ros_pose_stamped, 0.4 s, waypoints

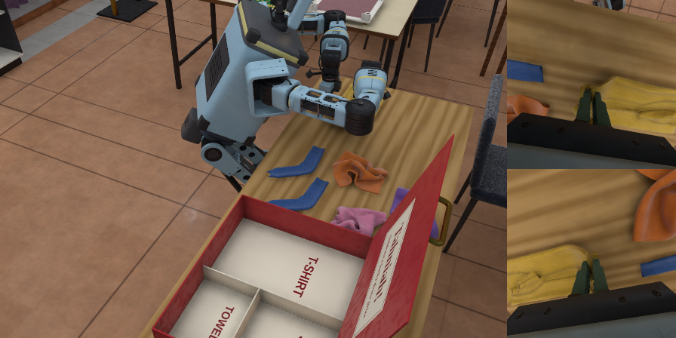R 440 -188 921, 0 2 -100, -58 -82 -2, 8. L 324 -100 922, 4 -3 -100, 57 82 0, 6. Base. Camera -175 -1699 2056, 9 74 -67, 99 -12 0
right_pose: {position: {x: 0.4402, y: -0.1878, z: 0.9213}, orientation: {x: -0.953, y: 0.304, z: 0.002, w: 0.012}}
right_gripper: {position: 0.0079}
left_pose: {position: {x: 0.3235, y: -0.1005, z: 0.9216}, orientation: {x: 0.301, y: 0.953, z: -0.010, w: 0.026}}
left_gripper: {position: 0.0063}
base: {forward: 0.0000, left: 0.0000, turn_left: 0.000}

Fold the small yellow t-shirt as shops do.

right_pose: {position: {x: 0.4671, y: -0.1520, z: 0.9482}, orientation: {x: -0.952, y: 0.304, z: -0.003, w: 0.020}}
right_gripper: {position: 0.0047}
left_pose: {position: {x: 0.3509, y: -0.0636, z: 0.9486}, orientation: {x: 0.302, y: 0.953, z: -0.009, w: 0.025}}
left_gripper: {position: 0.0041}
base: {forward: 0.0000, left: -0.0001, turn_left: 0.000}
